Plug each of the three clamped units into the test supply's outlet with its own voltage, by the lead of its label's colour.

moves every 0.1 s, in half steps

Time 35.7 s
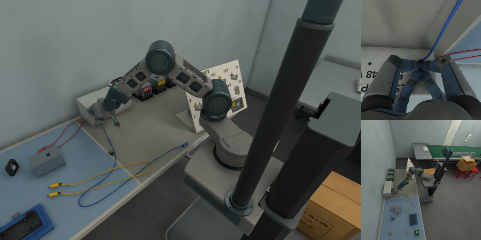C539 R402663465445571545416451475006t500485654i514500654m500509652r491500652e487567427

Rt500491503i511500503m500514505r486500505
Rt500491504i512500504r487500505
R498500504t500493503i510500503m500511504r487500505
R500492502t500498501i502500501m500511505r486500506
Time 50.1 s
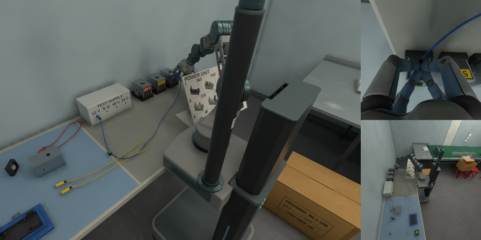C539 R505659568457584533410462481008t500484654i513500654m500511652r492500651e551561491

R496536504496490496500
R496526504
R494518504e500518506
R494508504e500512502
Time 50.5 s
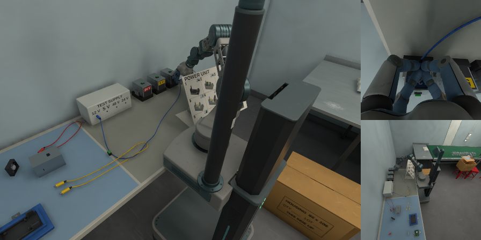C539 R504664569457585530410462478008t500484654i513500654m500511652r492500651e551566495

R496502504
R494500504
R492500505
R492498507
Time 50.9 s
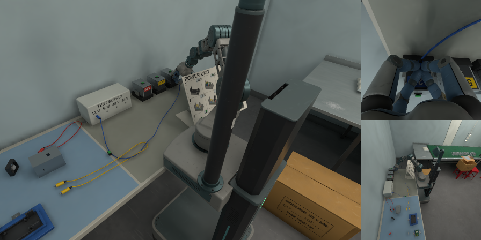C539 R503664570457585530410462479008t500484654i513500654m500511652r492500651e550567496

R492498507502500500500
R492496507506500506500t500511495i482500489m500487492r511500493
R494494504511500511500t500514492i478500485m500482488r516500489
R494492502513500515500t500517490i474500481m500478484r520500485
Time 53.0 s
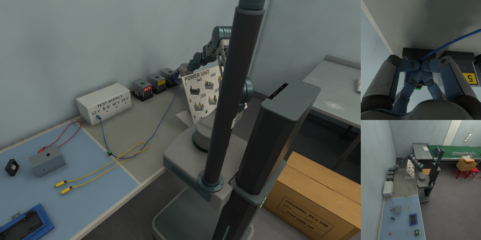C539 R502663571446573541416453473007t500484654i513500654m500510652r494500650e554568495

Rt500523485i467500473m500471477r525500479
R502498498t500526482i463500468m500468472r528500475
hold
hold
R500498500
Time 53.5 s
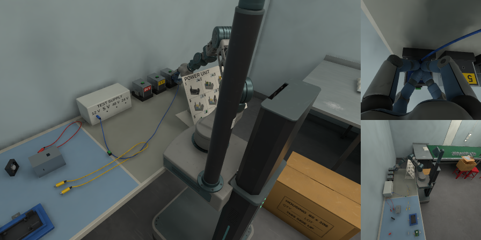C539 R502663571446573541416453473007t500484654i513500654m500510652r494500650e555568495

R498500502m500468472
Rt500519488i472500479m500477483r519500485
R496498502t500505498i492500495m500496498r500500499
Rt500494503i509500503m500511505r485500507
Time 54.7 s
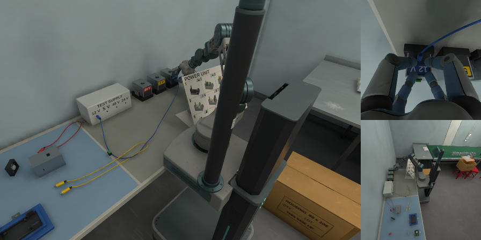C539 R504656569447575540415454474033t500476658i524500658m500528659r475500658e556563491

R508454493489500493500m500497499r492500502
R506474496494500494500m500495499r504500499
Rm500496499r507500498
R500500498m500498499r507500498
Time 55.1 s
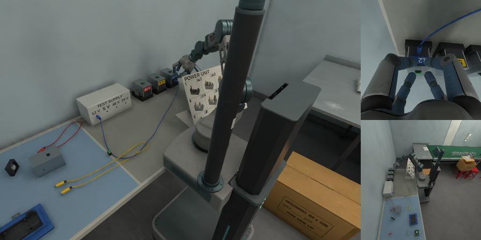C539 R505650568450579536414456475030t500476658i524500658m500525658r472500659e556560488

Rm500499499r504500498
hold
R495500492500498500500
R486500479498494500500r501500500
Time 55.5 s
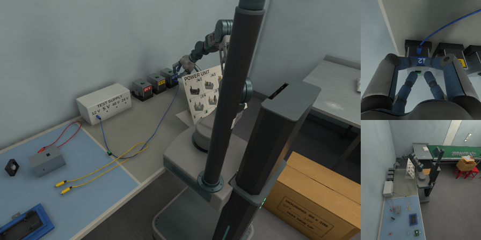C539 R505650568450579536414456475029t500476658i524500658m500523657r476500657e556559488

R477502462498488500500
R468502444500484500500
R458504427500482500500
R449502414500482498500
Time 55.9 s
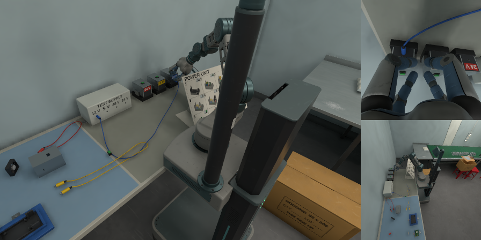C539 R499651557446579530417456466029t500476658i524500658m500523657r477500657e554557484

R444504404500482498500
R442504402500484500500e485480457
R444504402500484500500
R444504402498482500500
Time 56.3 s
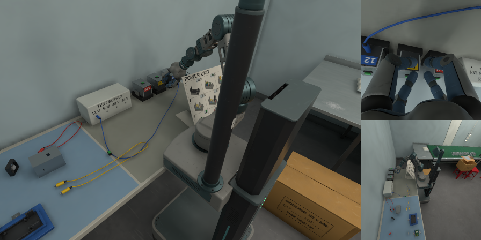C539 R488651539444579525420457458029t500476658i524500658m500523657r477500657e551552476

R442504400498480500500
R440504402498482500500
R442502402500482500500
R442504402500482498500
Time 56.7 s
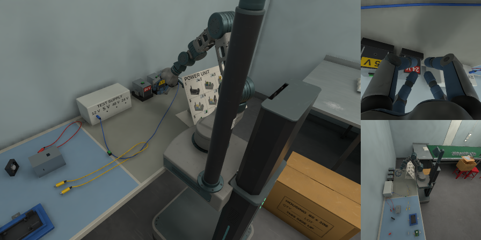C539 R476652518441579517426457448029t500476658i524500658m500523657r477500657e545548469

R442506402500482498500
R442504402498482500500
R444504400498482500500
R444504402500482500500
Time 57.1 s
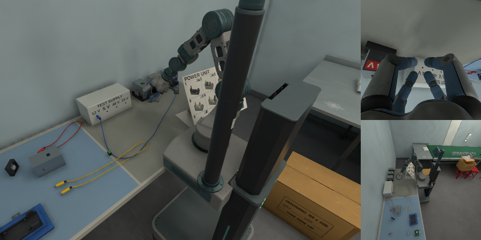C539 R463653495440580508434457438029t500476658i524500658m500523657r477500657e539546463

R442504402500482500500e470496472
R442504402500482498500e468502472
R442504400500482498500
R442504400500482500500
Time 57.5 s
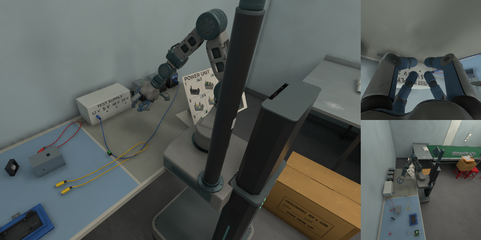C539 R452654477440580502441458431029t500476658i524500658m500523657r477500657e531546458

R442504402498484500500
R444504402498484500500
R442504402500482500500
R442504402500482500500
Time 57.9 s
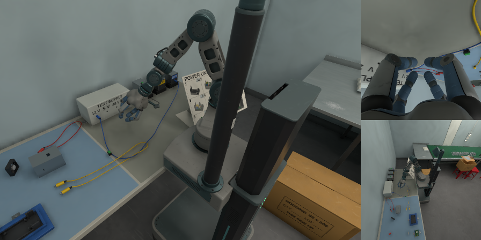C539 R438655453441580493452457423029t500476658i524500658m500523657r477500657e521546453

R442502402500482500500
R442504402500482500500
R442504402500482500500
R442504400500482500500e449518466
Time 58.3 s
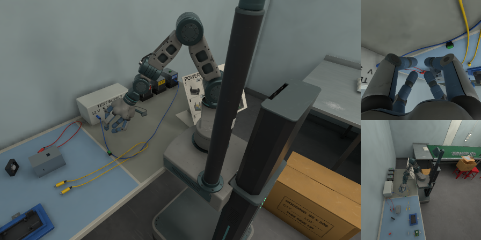C539 R426656433442580485462458418029t500476658i524500658m500523657r477500657e510548447

R442502402500484500500
R444502402500484500500
R442504402500482500500
R442504402500482500500
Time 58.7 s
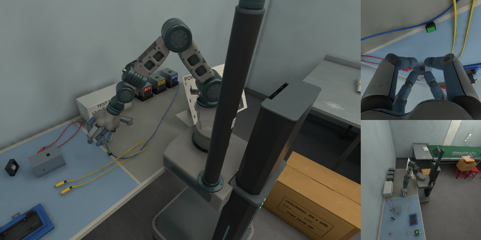C539 R416656414444581479471458414029t500476658i524500658m500523657r477500657e498552439

R442504402500482500500
R442504402500482500500
R442504402500482500500
R442506402500484502500e444538454
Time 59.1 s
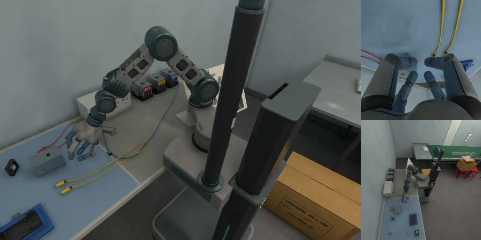C539 R402658391449581472483458411029t500476658i524500658m500523657r477500657e485557431

R447510410500484502500
R454516427500482500500
R464522451500484500500
R476526472500488500500
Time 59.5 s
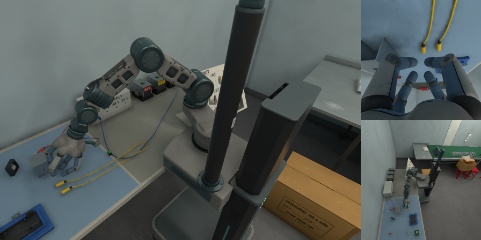C539 R393660376452581467493459409029t500476658i524500658m500523657r477500657e474565423

R489520485498492502500
R496508496498496502500
hold
hold
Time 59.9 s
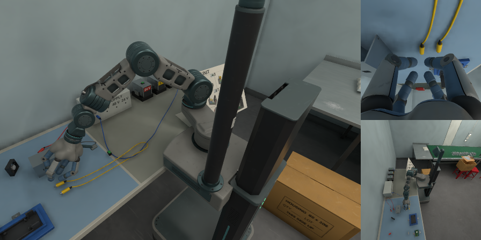C539 R390664373454581464498458409029t500476658i524500658m500523657r477500657e472567423

R500500500
R500502500
R500510498
R502520496
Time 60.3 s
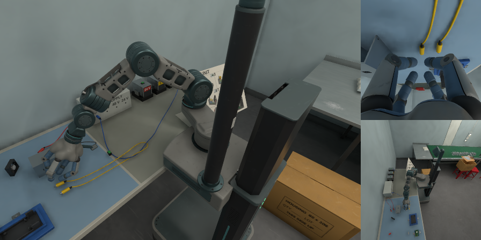C539 R390664373453581464498458409029t500476658i524500658m500523657r477500657e472568423

R502530496
R502534496500498500500
R500532498
R500528498
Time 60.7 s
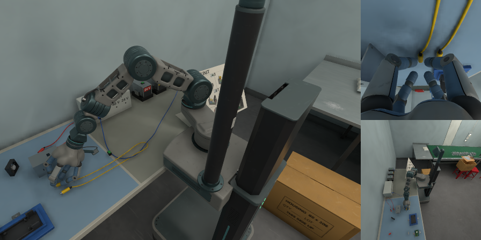C539 R391671372454581463499458409029t500476658i524500658m500523657r477500657e469571421

R500520500
R500514500
hold
hold
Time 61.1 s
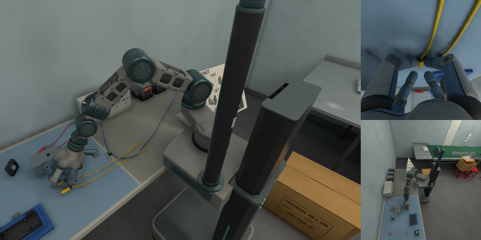C539 R390674372454581463499458409028t500477657i523500657m500523657r477500657e468573421

Ri499500500m500499500r501500500
Rt500507497i488500495m500488495r512500495
Rt500515493i477500488m500477488r523500488
Rt500518491i473500484m500473484r528500484
Rt500511495i484500492m500488494r512500494
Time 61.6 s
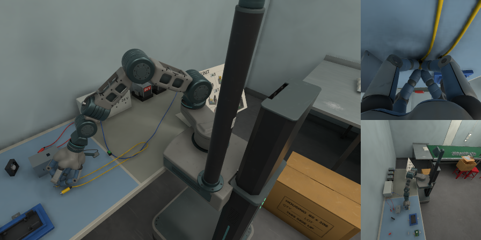C539 R391674372454581463499458409007t500484655i513500654m500510651r491500651e468573421

R500500502t500506498i491500496m500496499r504500499
Ri491500495r504500498
Rt500508495i485500491m500490494r510500494
Rt500509495i484500490m500488493r511500493
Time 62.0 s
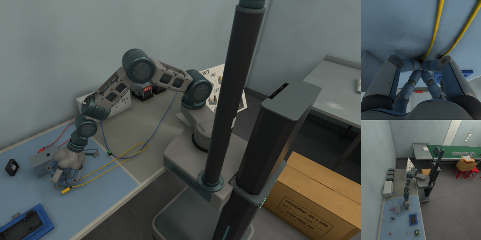C539 R390674372454581463499458409007t500485655i514500654m500510652r490500652e468573421

Rt500509495r511500493
hold
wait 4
R500484500500506500500
R502466500500510500500
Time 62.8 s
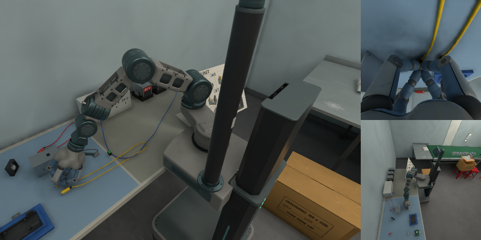C539 R391673373453581464497458409007t500485654i514500654m500510652r490500652e468572420

R504442500500514500500
R508428503500518500500
R525416514500520500500t500511494i481500488m500487491r513500491
R546416527500520500500t500514492i477500485m500482488r518500488
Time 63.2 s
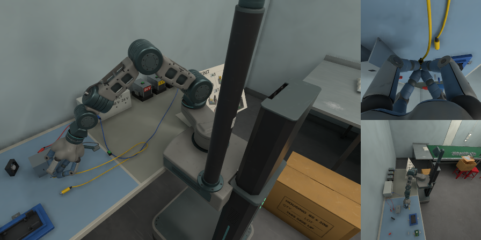C539 R393659374449581470487458410006t500485654i514500654m500510652r491500652e476563421

R568436545502518500500t500517489i473500480m500478484r522500484
R582460554502518500500t500520487i469500476m500475480r525500480e587456529
R591480559500520498500t500523485i465500472m500471476r528500477
R595490561500520498500t500526482i462500467m500468472r531500472
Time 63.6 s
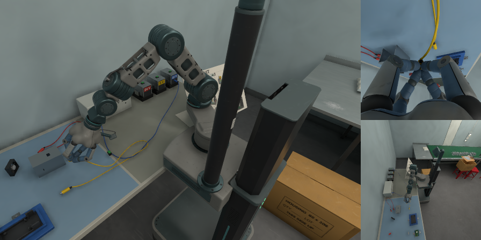C539 R409649384446581477474458413005t500485654i513500654m500509651r492500651e494552427

R595494563500518500500r531500473
R595498565502518500500
R592496571502520498500
R582498576500520498500
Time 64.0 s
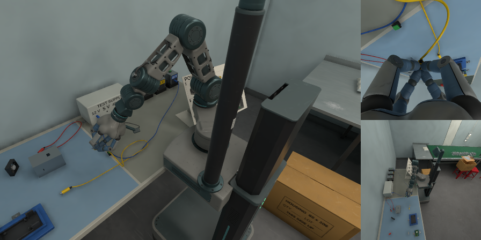C539 R428648398443581485463458417005t500485654i513500654m500509651r492500651e511546433

R571500585500520498500
R562502596500518498500
R548502601500518500500
R538504605502520500500
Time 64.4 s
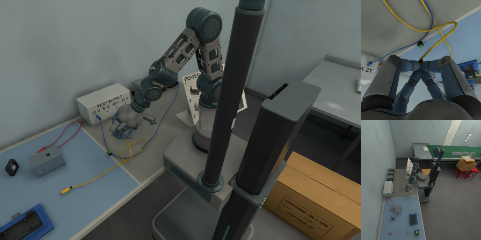C539 R440648414442581491453458423005t500485654i513500654m500509651r492500651e524542440

R532504608502520498500
R530504608500520498500
R530504608500520500500e539502515
R530502608500518500500e539504513
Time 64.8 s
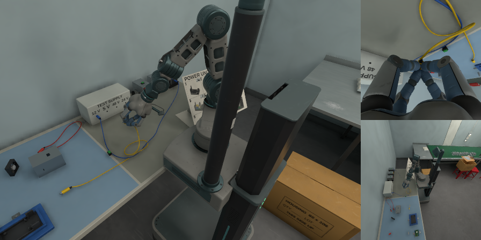C539 R448649440441581501441458431005t500485654i513500654m500509651r492500651e532541445

R530502608500518500500e533506513
R528504608500520500500e525506514
R528504608502520500500e519506517
R530502608502520500500
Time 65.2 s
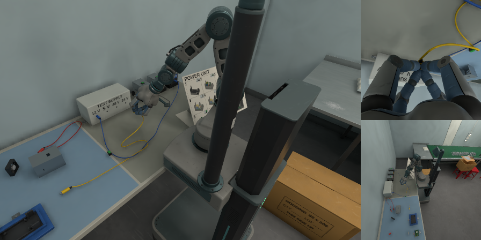C539 R454649463442581509432458440005t500485654i513500654m500509651r492500651e538542448

R528502608500520500500
R528504608500518500500
R532504608500518500500
R534502608500520500500
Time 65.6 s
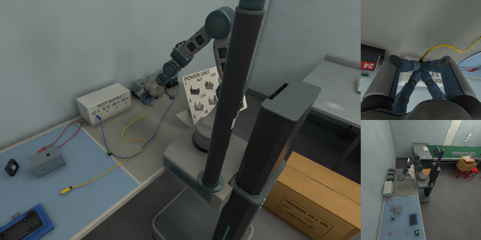C539 R461650485444581517425458449005t500485654i513500654m500509651r492500651e540543454

R538502605500520500500
R542502601502520500500
R548502601502520500500
R552500598500520500500
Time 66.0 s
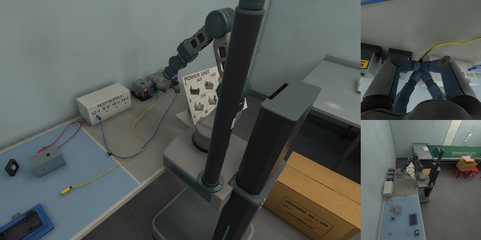C539 R470650507447581525418458461005t500485654i513500654m500509651r492500651e542545460

R556500596500520500500
R558500596500520500500e522516528
R558500596502518500500
R555500594502520500500
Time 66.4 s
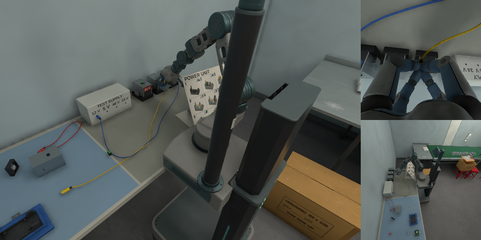C539 R482651528451581532414458472005t500485654i513500654m500509651r492500651e546548467

R539500585500520500500
R520500573500518500500
R502498552500516500500
R491500533500514500500
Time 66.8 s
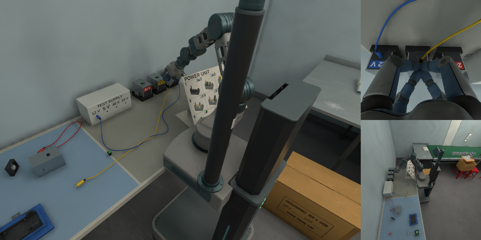C539 R487651543455581538411458484005t500485654i513500654m500509651r492500651e546551473

R489500517
hold
hold
hold
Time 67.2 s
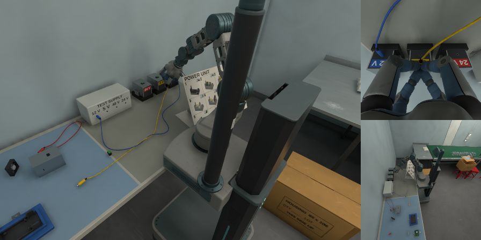C539 R486651545456581539410458487005t500485654i513500654m500509651r492500651e544551474

hold
hold
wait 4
R498512502500496498500
R498526502498492496500
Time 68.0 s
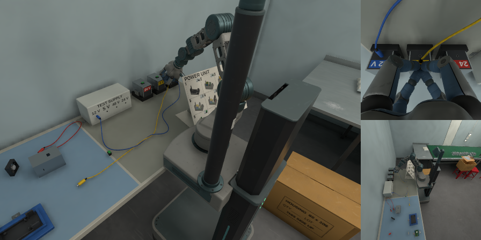C539 R486652546456581538410459485005t500485654i513500654m500509651r492500651e544551475

R496540504496488494500
R494546504495486492500
R494544504495488492500
R494536504496490494500
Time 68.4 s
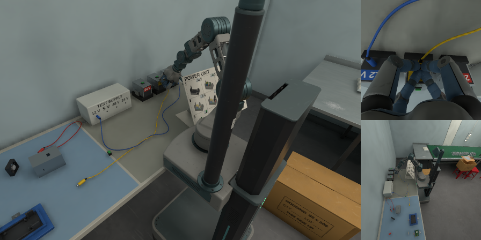C539 R485661546457585532410463479005t500485654i513500654m500509651r492500651e541556481

R496526506
R496516504
R494508504
R494502504
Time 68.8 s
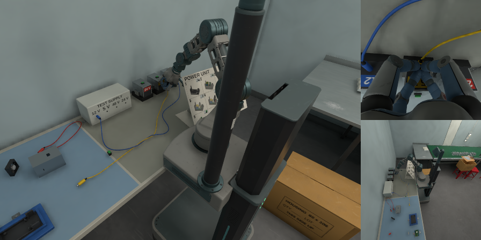C539 R484665547457585530410463478005t500485654i513500654m500509651r492500651e539559484

R494500506
R492500507
R492500507
R492500505
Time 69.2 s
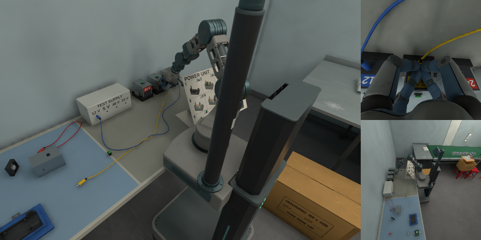C539 R483665548458585530410463478005t500485654i513500654m500509651r492500651e538559485

R494496504506500506500
R494492504511500511500
R496490504513500515500
R494490504513500517500
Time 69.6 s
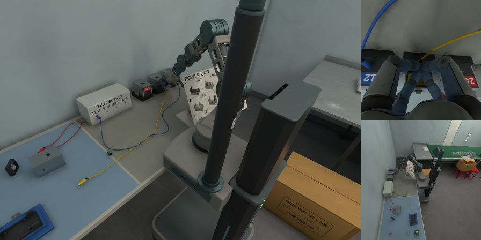C539 R483664549452580536412458476005t500485654i513500654m500509651r492500651e540559484

R492492505515498515500
R492492505513498513500e514510497
R488490507509500509500
R487490509
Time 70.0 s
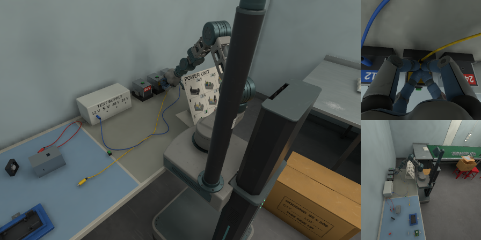C539 R482663549447575540415454473005t500485654i513500654m500509651r492500651e543561484

R483492511
R481492514
R481490514
R485490509
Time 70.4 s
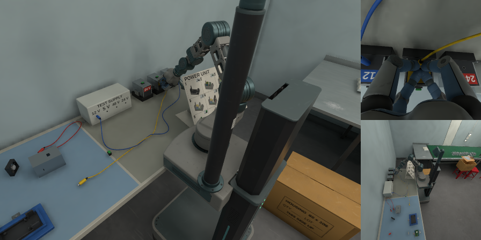C539 R481663550447575540415454473005t500485654i513500654m500509651r492500651e542561484

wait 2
R492492507
R498496502
R502496500
R502498498
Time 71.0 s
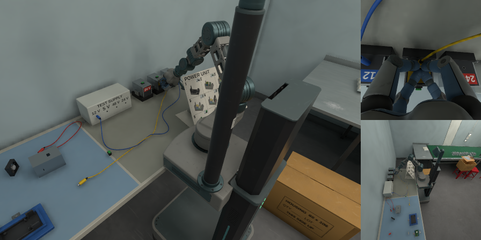C539 R481663550447574540415454473005t500485654i513500654m500509651r492500651e542561484

R502498496
hold
hold
R500498500
R498498502t500525483i463500468m500469473r530500474
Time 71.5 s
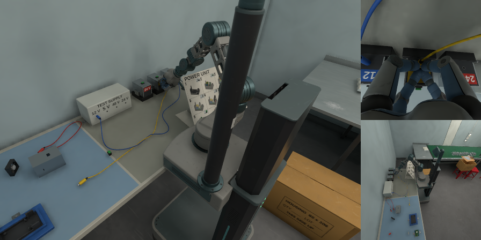C539 R482663550446574541416454472005t500485654i513500654m500509651r492500651e543561484

R496498502t500518489i472500479m500478483r522500484
Rt500504498i492500495m500497498r502500499
Rt500493503i508500503m500513506r487500506
Rt500492504i511500504m500514506r485500506
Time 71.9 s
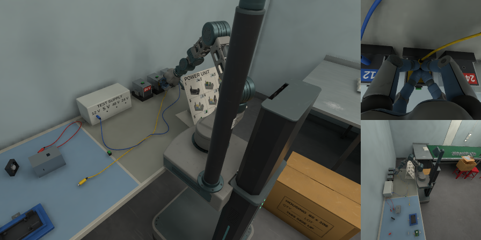C539 R482663550446574541416454472010t500483655i514500654m500512653r490500652e542561484

Rt500491504i512500504
R496500502t500493502i510500503m500511504r485500506
R498492500t500499500i505500501m500512504r484500506
R502480498i500500499m500513504r482500506
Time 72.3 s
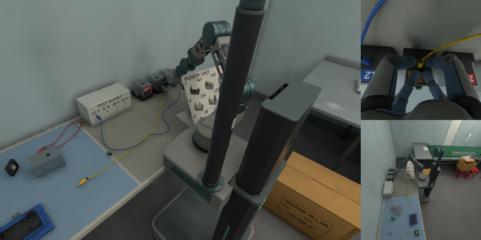C539 R482663549446574541416454473026t500474658i526500658m500518655r485500654e543560484

R506460494498498498500t500502499i498500499m500512504r482500506
R509446491494498494500r483500506
R509444491491500493500i498500500r485500505
R508454493491500493500m500497500
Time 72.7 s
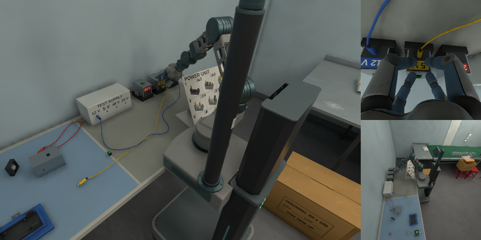C539 R484655547448576538415455473034t500476657i525500657m500529659r472500659e546554478

R506474496m500495499r504500499
R502490498496500498500m500495498r510500497
Rm500497499
R500500500500500500500r506500498
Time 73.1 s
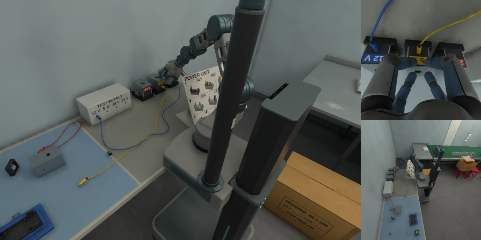C539 R485650546450579535414456475030t500476657i523500658m500525658r474500658e546553477

Rm500499500
hold
R495500492500496500500
R490500479500490500500
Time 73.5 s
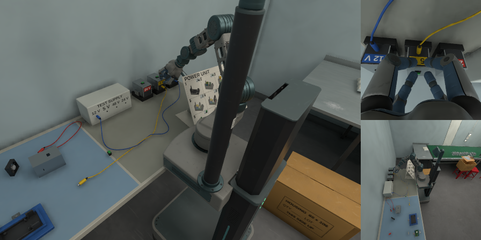C539 R485650546449579535414456474029t500476657i523500657m500524658r476500658e547553477

R483502461500484500500
R476502444500478500500
R468504424500476500500
R461504411500476498500
